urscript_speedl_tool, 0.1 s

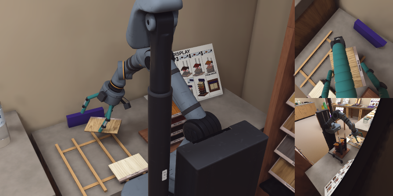R -238 906 1252, -48 87 2, -33 -20 92, 126. Base. Camera 1037, 0 53 85, 100 0 0

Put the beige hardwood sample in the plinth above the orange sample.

speedl(in_tool([-0.038, -0.086, -0.196, -0.30, -0.13, 1.02]), a=5)
rq_move(12)
set_base([0.000, 0.000, 0.00])
